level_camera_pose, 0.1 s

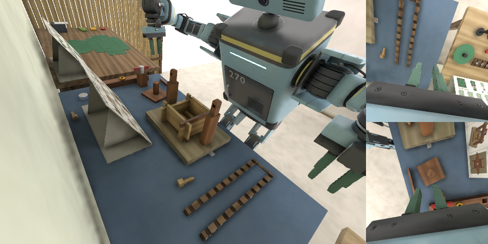R -111 316 929, 13 98 -16, -80 1 -61, 28. L 314 270 178, 1 100 -1, 61 -1 -79, 26. Base. Camera 567, 7 65 76, 99 -11 0
R472579482513598484420501439028 L579568294501600499561499421026 B500500500

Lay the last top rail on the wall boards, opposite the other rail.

R476587490513598484419501441028 L579567295
